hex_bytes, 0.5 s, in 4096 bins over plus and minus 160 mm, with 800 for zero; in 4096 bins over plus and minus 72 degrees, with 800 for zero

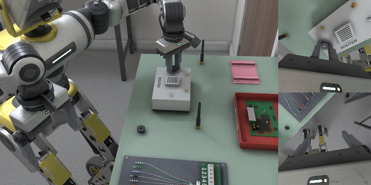R -223 512 440, 0 100 0, -56 0 -83, 110. L 73 653 869, 0 100 0, -82 0 -58, 25. Base. Camera 725, -5 66 75, 100 7 0

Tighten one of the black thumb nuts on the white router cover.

8008008008008008000008008008008007FF81BD3D800800800
